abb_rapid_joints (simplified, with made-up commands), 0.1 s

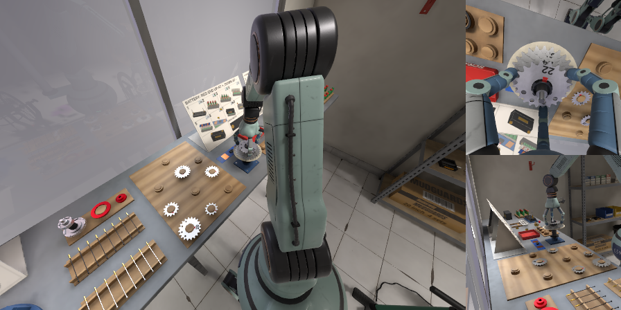R joints 45 19 110 8 46 -122, 313 -318 129, 0 0 -100, 30 95 0, 89, tips 0 -55 147, 45 25 147, -45 25 147. Torso joints 280. Base. Camera 22 149 673, 42 -52 -74, -77 -63 0
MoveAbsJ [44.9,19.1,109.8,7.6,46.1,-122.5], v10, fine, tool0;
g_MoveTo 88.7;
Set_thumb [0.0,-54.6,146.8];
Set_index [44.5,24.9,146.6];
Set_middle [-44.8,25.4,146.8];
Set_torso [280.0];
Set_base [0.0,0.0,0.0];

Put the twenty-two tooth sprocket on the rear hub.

MoveAbsJ [44.8,19.5,110.0,7.7,45.5,-122.5], v30, fine, tool0;
g_MoveTo 73.9;
Set_thumb [0.0,-52.5,146.8];
Set_index [39.6,22.7,146.4];
Set_middle [-39.7,23.1,146.7];
